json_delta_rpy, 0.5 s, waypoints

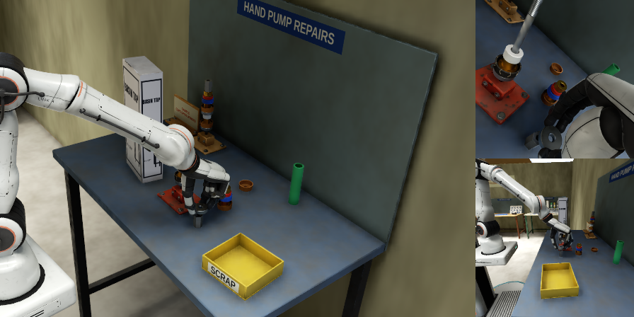R 574 -137 81, -1 0 -100, 100 10 -1, 34, tips 21 37 177, 34 92 178, 9 94 177, -15 61 79, -31 60 72. Camera -286 -1073 981, 63 59 -50, 71 -70 7

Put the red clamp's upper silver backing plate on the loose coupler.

{"arm": {"position": {"x": 3.2, "y": 10.9, "z": -19.4}, "rotation": {"roll": -0.2, "pitch": -0.4, "yaw": 0.0}, "grip": 0.14, "thumb": {"thumb_x": 0.9, "thumb_y": 10.9, "thumb_z": -1.7}, "index": {"index_x": -1.2, "index_y": -7.4, "index_z": -1.1}, "middle": {"middle_x": -0.1, "middle_y": -3.3, "middle_z": -1.1}, "ring": {"ring_x": -0.4, "ring_y": 0.5, "ring_z": -0.4}, "little": {"little_x": 0.7, "little_y": -0.1, "little_z": 0.0}}}
